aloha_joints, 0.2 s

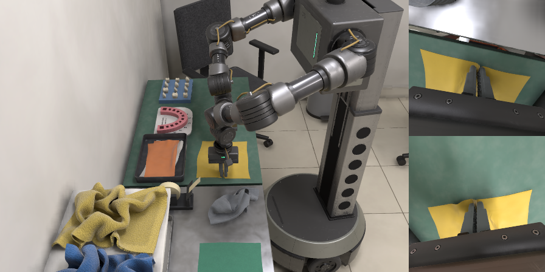R joints 76 -5 -110 78 -69 -10 94, 456 17 14, 1 0 -100, -99 17 -1, 3. L joints 83 24 -121 94 -57 -8 -121, 492 207 14, 0 0 -100, 98 -17 0, 5. Torso joints 760. Base. Camera 673 1298 1096, -8 -77 -63, -99 14 -5
[1.453, 0.417, -2.107, 1.638, -0.991, -0.140, -2.109, 0.04, 1.329, -0.089, -1.921, 1.369, -1.207, -0.177, 1.642, 0.03, 0.760, 0.000, 0.000, 0.000]

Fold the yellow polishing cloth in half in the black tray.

[1.466, 0.423, -2.102, 1.656, -1.001, -0.140, -2.098, 0.00, 1.342, -0.083, -1.911, 1.387, -1.221, -0.175, 1.654, 0.00, 0.760, 0.000, 0.000, 0.000]
